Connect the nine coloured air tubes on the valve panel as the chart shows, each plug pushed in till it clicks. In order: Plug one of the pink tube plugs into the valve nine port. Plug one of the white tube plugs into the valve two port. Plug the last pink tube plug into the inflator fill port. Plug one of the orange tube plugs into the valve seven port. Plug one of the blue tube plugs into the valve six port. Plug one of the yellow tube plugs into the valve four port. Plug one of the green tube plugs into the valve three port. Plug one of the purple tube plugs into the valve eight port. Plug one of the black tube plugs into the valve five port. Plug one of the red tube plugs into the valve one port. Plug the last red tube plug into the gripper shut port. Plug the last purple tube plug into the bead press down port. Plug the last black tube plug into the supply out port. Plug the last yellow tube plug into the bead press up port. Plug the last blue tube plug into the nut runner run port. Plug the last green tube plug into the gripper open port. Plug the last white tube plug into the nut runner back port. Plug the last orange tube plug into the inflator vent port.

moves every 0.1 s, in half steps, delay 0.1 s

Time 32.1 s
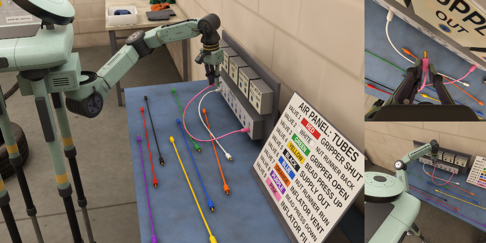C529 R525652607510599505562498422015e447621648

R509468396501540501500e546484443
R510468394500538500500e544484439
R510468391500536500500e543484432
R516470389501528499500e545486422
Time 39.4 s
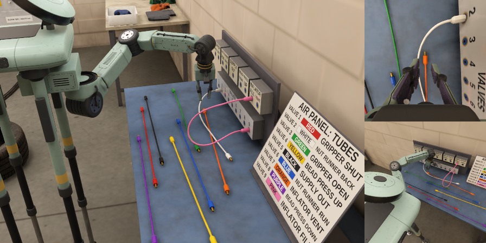C529 R515675626500598521600500504028e436622656

hold
hold
R504530499500498500500
R507560496501496501500
R506574497500496503500
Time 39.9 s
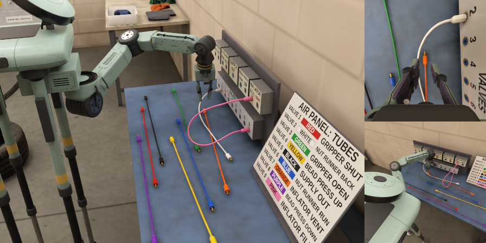C529 R515677626500598521600499505028e436623656

R503568497500496500500e508524506
R501550499
R500532500
R500518500
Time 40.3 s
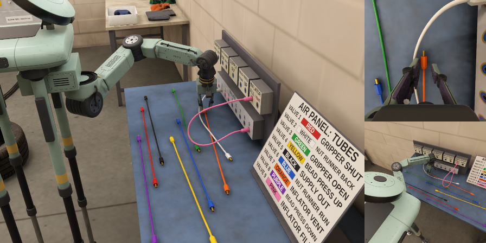C529 R516691626498598521600500507028e439629658

R499510501500500500490
R497504500
R494502500
hold
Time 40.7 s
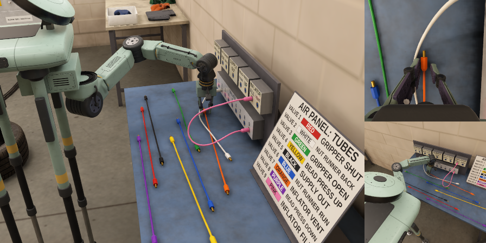C529 R516693626498598521600500507021e439630658

hold
R500502500500500500483
hold
R500502500
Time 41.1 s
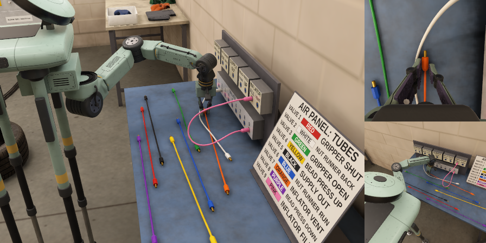C529 R516693626498598521600500507015e438630658

hold
hold
hold
hold
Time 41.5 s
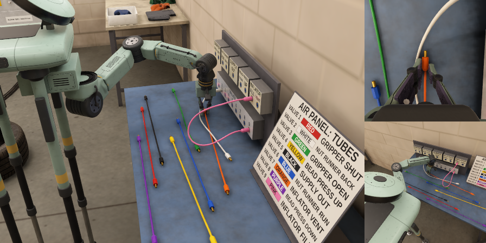C529 R516693626498598521600500507014e438630658

hold
R500480500
R500454497500502500500
R503430489500508500500e499468487
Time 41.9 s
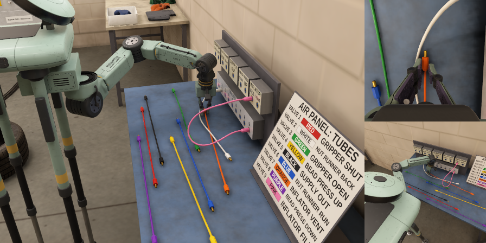C529 R516692626498598521600500507014e438630658

R505422479500518500500e500464483
R507430469500536500500e502470484
R507448463499552501500e505484490
R508464456499560501500e507494493
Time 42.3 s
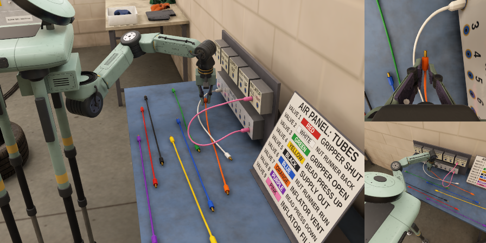C529 R516677622502598521600500492014e438623655

R508476454500560500500e509502495
R510484449500562500500e511506495
R511490448500562500500e513510496
R510494447497562500500e516514496
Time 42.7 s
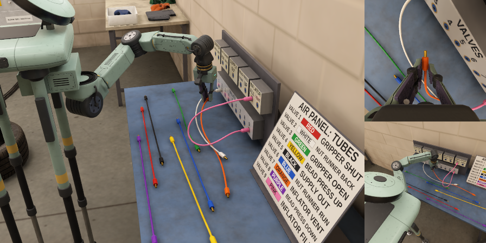C529 R518671612510598518586500449014e440623654

R510498447497562500500e519518496
R511502448500560500500e521518494
R516506447500560500500e524520491
R524512444497558500500e532524487
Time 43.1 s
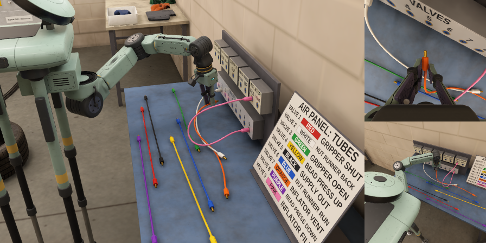C529 R521670600517598511554500416014e444626653

R534518446497550500500e539524480
R547528456500532500500e545522472
R555538468500514500500e545524469
R551534485e532518475
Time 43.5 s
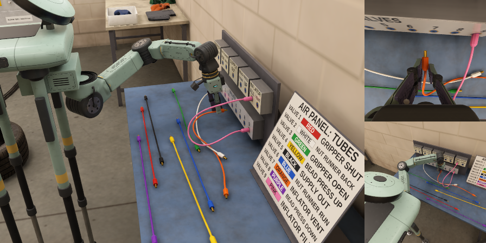C529 R528674589519598504521500402014e452631648

R537528498500502497500
R521516505
R507504502
R500500500500498500500
